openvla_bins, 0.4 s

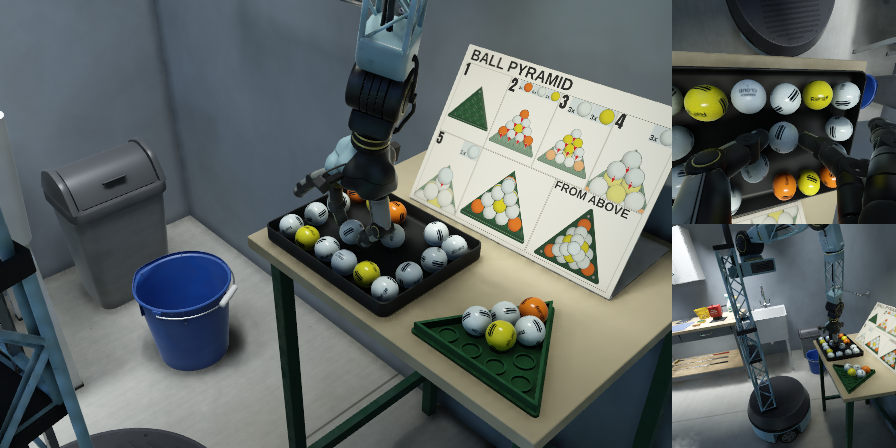R 29 2 1214, -12 70 70, -61 -61 51, 37, tips 0 -32 176, 30 112 167, 0 28 177, -30 112 167. Camera 736, -3 -83 -56

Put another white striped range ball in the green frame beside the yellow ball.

156 127 72 124 130 125 37 128 128 128 128 120 133 128 128 128 128 120 133
